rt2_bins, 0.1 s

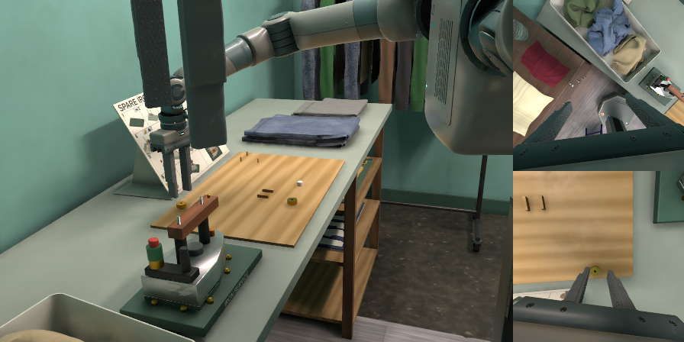R 676 -312 66, 0 1 -100, 46 89 0, 42. L 444 479 470, 0 0 -100, 50 -86 0, 128. Base. Camera 338 871 565, 11 -93 -35, -99 -10 -4

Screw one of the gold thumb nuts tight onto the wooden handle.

0 129 128 127 128 128 128 171 128 128 128 128 128 128 0 128 128 128
